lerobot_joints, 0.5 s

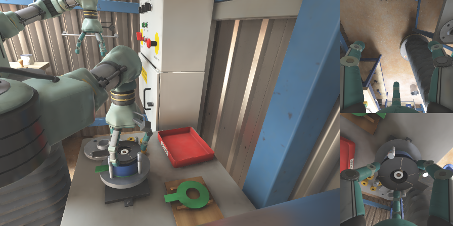R joints 67 73 -68 124 -133 114 29, 373 -366 136, 0 0 -100, -96 29 0, 92, tips 0 -48 146, 49 29 147, -49 29 147. L joints 117 46 -96 109 -108 119 -54, 438 221 329, 0 0 -100, 21 -98 0, 142, tips 0 82 147, 71 -41 147, -71 -41 147. Torso joints 378. Base. Camera 235 -782 462, 51 74 -43, 84 -54 5
{"right_j1.pos": 66.9, "right_j2.pos": 73.2, "right_j3.pos": -68.2, "right_j4.pos": 124.3, "right_j5.pos": -133.2, "right_j6.pos": 113.9, "right_j7.pos": 29.0, "right_grip.pos": 65, "right_thumb_x.pos": 0.0, "right_thumb_y.pos": -47.9, "right_thumb_z.pos": 146.0, "right_index_x.pos": 49.2, "right_index_y.pos": 28.9, "right_index_z.pos": 146.6, "right_middle_x.pos": -49.3, "right_middle_y.pos": 29.1, "right_middle_z.pos": 146.6, "left_j1.pos": 116.7, "left_j2.pos": 45.6, "left_j3.pos": -95.6, "left_j4.pos": 109.4, "left_j5.pos": -108.4, "left_j6.pos": 118.9, "left_j7.pos": -54.0, "left_grip.pos": 100, "left_thumb_x.pos": 0.0, "left_thumb_y.pos": 82.0, "left_thumb_z.pos": 146.6, "left_index_x.pos": 71.1, "left_index_y.pos": -41.0, "left_index_z.pos": 146.5, "left_middle_x.pos": -71.1, "left_middle_y.pos": -41.0, "left_middle_z.pos": 146.5, "t1.pos": 378.2, "forward.pos": 0.0, "left.pos": 0.0, "turn_left.pos": 0.0}

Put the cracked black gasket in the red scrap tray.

{"right_j1.pos": 70.0, "right_j2.pos": 73.4, "right_j3.pos": -67.6, "right_j4.pos": 124.7, "right_j5.pos": -132.4, "right_j6.pos": 117.6, "right_j7.pos": 27.4, "right_grip.pos": 54, "right_thumb_x.pos": 0.0, "right_thumb_y.pos": -41.9, "right_thumb_z.pos": 145.3, "right_index_x.pos": 43.4, "right_index_y.pos": 24.9, "right_index_z.pos": 146.6, "right_middle_x.pos": -44.5, "right_middle_y.pos": 25.8, "right_middle_z.pos": 146.7, "left_j1.pos": 116.7, "left_j2.pos": 45.6, "left_j3.pos": -95.6, "left_j4.pos": 109.4, "left_j5.pos": -108.4, "left_j6.pos": 118.9, "left_j7.pos": -54.0, "left_grip.pos": 100, "left_thumb_x.pos": 0.0, "left_thumb_y.pos": 82.0, "left_thumb_z.pos": 146.6, "left_index_x.pos": 71.1, "left_index_y.pos": -41.0, "left_index_z.pos": 146.5, "left_middle_x.pos": -71.1, "left_middle_y.pos": -41.0, "left_middle_z.pos": 146.5, "t1.pos": 378.3, "forward.pos": 0.1, "left.pos": 0.0, "turn_left.pos": 0.0}
